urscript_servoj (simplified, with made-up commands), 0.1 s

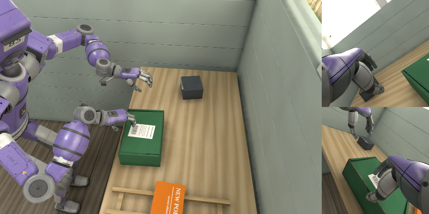R joints 82 34 -60 123 33 -73 42, 498 11 119, 17 14 -98, 81 54 22, 56, tips 16 11 125, 21 82 125, 4 82 125, -12 83 122. L joints 88 69 -73 131 -3 -59 85, 563 217 171, 62 -2 -79, -79 2 -62, 55, tips 15 -12 125, 21 -81 125, 4 -81 125, -13 -82 121. Torso joints 373. Base. Camera 761 -643 984, -9 67 -74, 99 12 -1
right: servoj([1.4266, 0.5850, -1.0501, 2.1497, 0.5809, -1.2667, 0.7312])
right: rq_move(105)
right: set_thumb([0.016, 0.011, 0.125])
right: set_index([0.021, 0.082, 0.125])
right: set_middle([0.004, 0.082, 0.125])
right: set_ring([-0.012, 0.083, 0.122])
left: servoj([1.5274, 1.2042, -1.2784, 2.2834, -0.0442, -1.0368, 1.4820])
left: rq_move(110)
left: set_thumb([0.015, -0.012, 0.125])
left: set_index([0.021, -0.081, 0.125])
left: set_middle([0.004, -0.081, 0.125])
left: set_ring([-0.013, -0.082, 0.121])
set_torso([0.373])
set_base([0.000, 0.000, 0.0000])

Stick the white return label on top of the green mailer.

right: servoj([1.3293, 0.5699, -1.0861, 2.2967, 0.2854, -1.3957, 0.9145])
right: set_thumb([0.015, 0.011, 0.125])
right: set_middle([0.004, 0.083, 0.126])
left: servoj([1.5272, 1.2034, -1.2787, 2.2832, -0.0446, -1.0380, 1.4816])
left: rq_move(109)
set_base([0.000, 0.000, 0.0001])
